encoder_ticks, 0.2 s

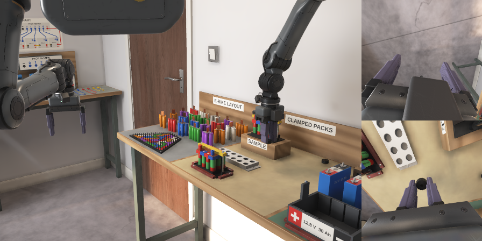R joints 44 92 -102 107 -33 -14 -97, 194 -521 121, 0 0 -100, 26 -97 0, 25. L joints -27 7 -13 130 0 -102 15, 261 186 184, 0 0 -100, 0 -100 0, 94. Torso joints 721. Base. Camera -907 2 523, 95 -17 -27, -18 -98 -2
2545,3090,886,3270,1675,1891,947,25,1739,2128,1895,3523,2049,890,2220,94,721,0,0,2048

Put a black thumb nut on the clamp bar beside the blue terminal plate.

2530,3081,905,3377,1654,1799,698,15,1739,2128,1895,3524,2049,890,2220,94,721,0,0,2048
